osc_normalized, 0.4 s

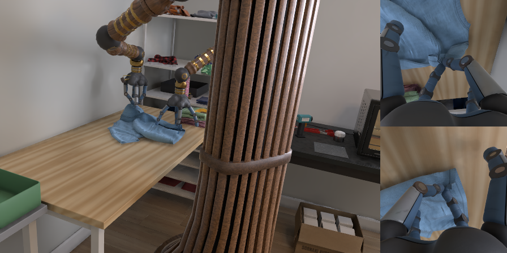R 544 -83 834, 0 1 -100, -92 40 0, 0, tips 0 -12 177, 115 0 177, 1 6 174, -116 0 177. L 751 91 919, 1 0 -100, 35 94 0, 0, tips 0 11 177, 116 0 177, 0 -7 174, -128 0 172. Base. Camera -981 888 1427, 78 -54 -32, -54 -83 9

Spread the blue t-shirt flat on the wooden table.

[-0.046, 0.050, -0.021, 0.000, 0.000, 0.000, 1.00, 0.000, 0.000, 0.000, 0.000, 0.000, 0.000, 0.000, 0.000, 0.000, 0.000, 0.000, 0.000, -0.184, 0.203, -0.120, 0.006, 0.004, 0.028, 1.00, 0.000, 0.000, 0.000, 0.000, 0.000, 0.000, 0.000, 0.000, 0.000, 0.000, 0.000, 0.000, 0.000, 0.000, 0.000]
